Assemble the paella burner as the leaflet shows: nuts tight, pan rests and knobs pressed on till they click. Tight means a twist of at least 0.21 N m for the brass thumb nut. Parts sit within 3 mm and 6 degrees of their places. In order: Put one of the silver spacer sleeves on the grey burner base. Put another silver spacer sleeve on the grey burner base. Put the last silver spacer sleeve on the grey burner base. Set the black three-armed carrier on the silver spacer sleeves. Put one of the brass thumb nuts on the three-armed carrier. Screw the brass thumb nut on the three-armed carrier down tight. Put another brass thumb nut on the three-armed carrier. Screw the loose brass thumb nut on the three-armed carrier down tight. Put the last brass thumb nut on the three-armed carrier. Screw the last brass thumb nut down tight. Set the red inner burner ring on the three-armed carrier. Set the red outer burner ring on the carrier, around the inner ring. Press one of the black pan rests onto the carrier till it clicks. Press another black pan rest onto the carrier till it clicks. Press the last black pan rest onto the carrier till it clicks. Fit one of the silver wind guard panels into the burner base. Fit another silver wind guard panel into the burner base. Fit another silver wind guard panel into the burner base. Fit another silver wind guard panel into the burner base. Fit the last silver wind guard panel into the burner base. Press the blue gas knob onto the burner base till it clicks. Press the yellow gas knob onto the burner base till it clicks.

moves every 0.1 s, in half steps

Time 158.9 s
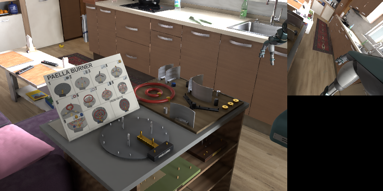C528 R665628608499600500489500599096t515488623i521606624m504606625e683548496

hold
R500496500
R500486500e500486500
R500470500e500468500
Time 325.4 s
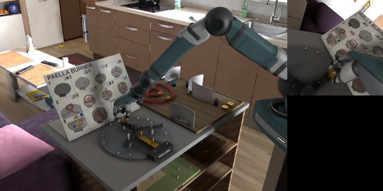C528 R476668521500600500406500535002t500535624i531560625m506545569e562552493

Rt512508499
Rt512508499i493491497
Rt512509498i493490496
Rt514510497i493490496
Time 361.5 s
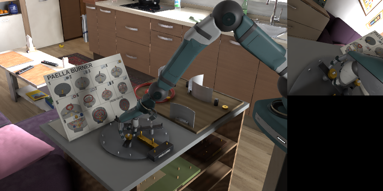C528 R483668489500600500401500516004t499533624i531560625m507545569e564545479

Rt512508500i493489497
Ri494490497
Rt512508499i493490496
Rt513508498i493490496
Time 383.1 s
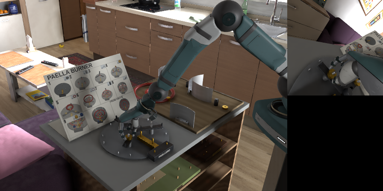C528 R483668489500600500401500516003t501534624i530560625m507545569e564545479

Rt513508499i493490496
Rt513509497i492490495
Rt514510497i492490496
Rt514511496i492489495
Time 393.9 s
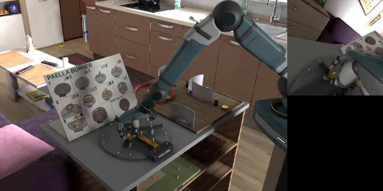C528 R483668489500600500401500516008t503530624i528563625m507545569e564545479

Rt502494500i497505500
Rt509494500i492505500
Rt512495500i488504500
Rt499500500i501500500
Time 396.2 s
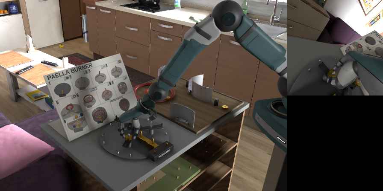C528 R483668489500600500401500516013t515527624i516566625m506544567e564545479

hold
hold
Rm500501498
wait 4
Rt501509498i501491498m500500501
Rt500497500i500503500m500500502
Rt499495500i501505500m500500503
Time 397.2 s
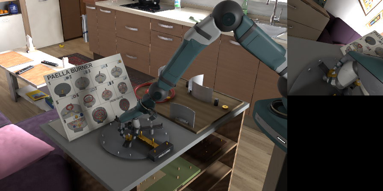C528 R483668489500600500401500516014t516527624i515567625m506545564e564545479

Rt494497500i506503500m500500503
Rt487501500i512499500
Rt484506500i515494500m500500502
Rt488509500i512492500
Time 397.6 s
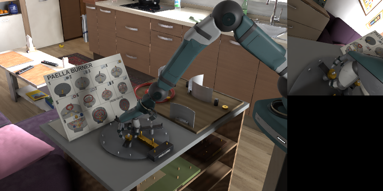C528 R483668489500600500401500516016t503525624i528568626m506544567e564545479

Rt497510500i504491499m500500502
Rt506512499i496488497
Rt511514498i492486496
Rt512508499i493490497
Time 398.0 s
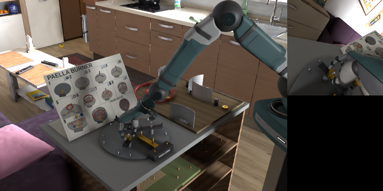C528 R483668489500600500401500516003t500534624i531559625m506544569e564545479

Ri493490497
Rt512508499i493490497m500500501
Rt513509498i493490496
Rt513510497i492490496
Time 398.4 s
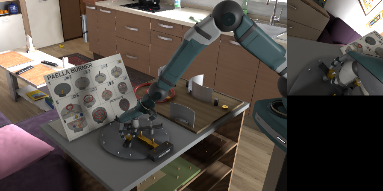C528 R483668489500600500401500516007t503531625i528562626m506544570e564545479

Rt514511496i492489495
Rt513513495i493488495
Rt512514495i495487495
Ri497486496
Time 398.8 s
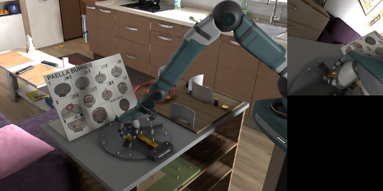C528 R483668489500600500401500516013t512527624i519565626m506544570e564545479

Rt504500500i497501500
Rt502497500i498504500
Rt501496500i499505500
Rt497497500i503503500
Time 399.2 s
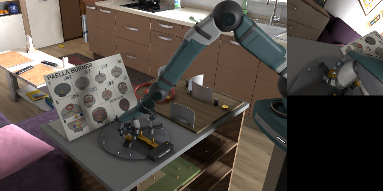C528 R483668489500600500401500516018t517524624i515569626m506544570e564545479

Rt489500500i510500500
Rt483504500i515495500
Rt484508500i515492500
Rt492509500i508491500
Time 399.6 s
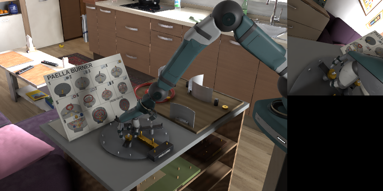C528 R483668489500600500401500516014t500526625i530566626m506544570e564545479

Rt502512499i499489498
Rt510514498i493486496
Rt511513498i492487496
Rt512508500i493490497
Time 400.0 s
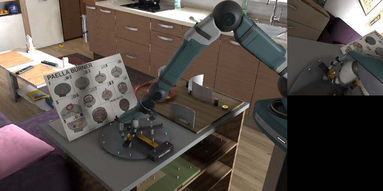C528 R483668489500600500401500516003t501534624i531559625m506544570e564545479

Rt512507499
Rt513508498i493490496
Rt513509497i492490495
Rt514511496i492490495
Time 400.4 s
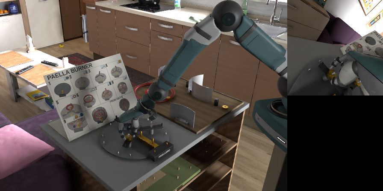C528 R483668489500600500401500516008t504530624i526562626m506544570e564545479

Rt514512496i493489495
Rt513513496i494487496
Rt511515496
Ri498486496
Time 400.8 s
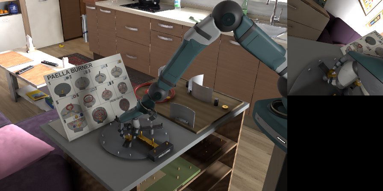C528 R483668489500600500401500516013t513527624i517566626m506544570e564545479

Rt504498500i498502500
Rt503495500i498505500
Rt500496500i500504500
Rt493498500i507502500
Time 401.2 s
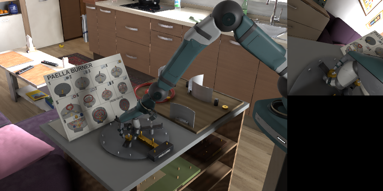C528 R483668489500600500401500516019t517523625i515570626m506544570e564545479

Rt485503500i514497500
Rt483507499i516493499
Rt488509499i511491499
Rt498510500i502490499
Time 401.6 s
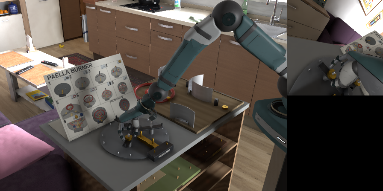C528 R483668489500600500401500516013t500527624i530566625m506544570e564545479

Rt507513500i495488498
Rt511514498i492486496
Rt512508499i494490497
Ri493490497
